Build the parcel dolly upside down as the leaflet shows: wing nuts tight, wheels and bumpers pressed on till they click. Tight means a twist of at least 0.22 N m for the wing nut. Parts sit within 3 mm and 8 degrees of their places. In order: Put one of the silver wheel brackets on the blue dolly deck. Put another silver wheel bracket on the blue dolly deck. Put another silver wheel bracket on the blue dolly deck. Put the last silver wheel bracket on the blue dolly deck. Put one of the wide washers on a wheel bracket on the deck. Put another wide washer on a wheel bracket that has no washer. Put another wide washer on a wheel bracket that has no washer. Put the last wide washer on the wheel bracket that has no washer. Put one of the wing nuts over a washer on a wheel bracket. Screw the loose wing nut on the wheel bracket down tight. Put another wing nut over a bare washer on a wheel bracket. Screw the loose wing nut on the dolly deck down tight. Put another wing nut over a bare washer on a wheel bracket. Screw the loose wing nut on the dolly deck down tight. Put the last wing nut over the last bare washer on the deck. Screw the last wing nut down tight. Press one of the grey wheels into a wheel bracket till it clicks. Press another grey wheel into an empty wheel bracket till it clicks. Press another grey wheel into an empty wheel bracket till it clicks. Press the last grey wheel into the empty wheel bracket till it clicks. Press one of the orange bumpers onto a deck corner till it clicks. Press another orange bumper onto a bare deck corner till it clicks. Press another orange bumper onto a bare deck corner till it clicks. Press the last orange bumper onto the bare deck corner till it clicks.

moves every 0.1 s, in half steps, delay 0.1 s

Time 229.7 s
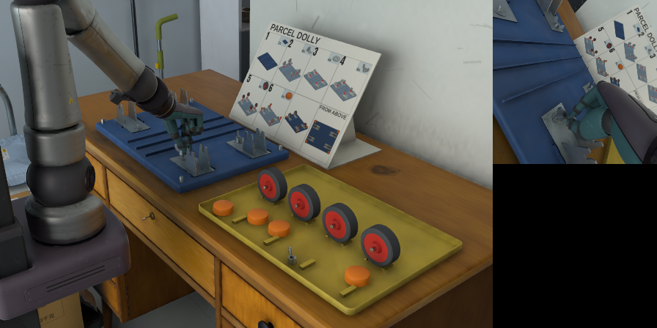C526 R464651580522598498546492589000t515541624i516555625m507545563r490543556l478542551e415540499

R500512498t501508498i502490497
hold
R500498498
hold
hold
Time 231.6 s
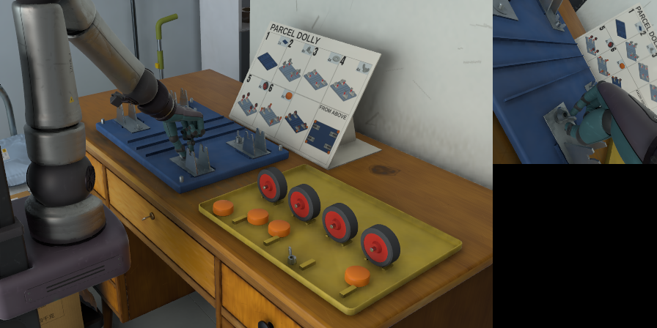C526 R464653580522598498546492588005t515533624i516562626m507544569r490541561l478540556e415540501

R497500495500538500500r500500502l500500502
R497500495500544500500
R497500495500546500500r500501501
R497498495500548500500t500495500i500504500r500500501
R497500495500548500500t500487500i500513500r500500501
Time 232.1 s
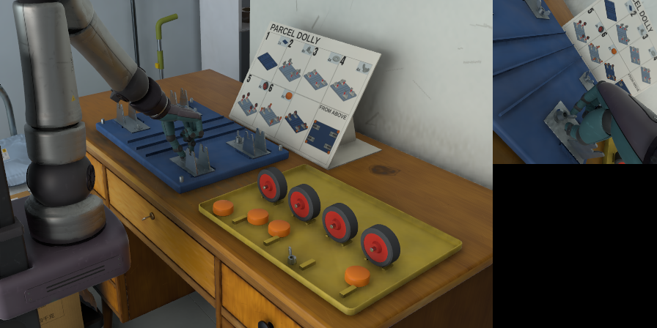C526 R463653579520598493565492575005t515533624i516561626m506544574r490540565l478539559e415540503

R495500495498546500500t500488500
R485498490490536503500i499508500
R476498483481522507500
R467498475481510507500
R464498469
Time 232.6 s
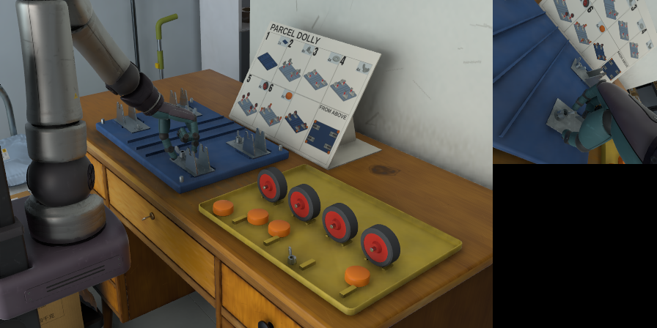C526 R461652578516597484584495554024t515520624i515574626m506544574r490540566l479539560e415541508

R459500474494500503500
R456500484i501496499
R457500502i501495499
R461500519i501494499
R473500535
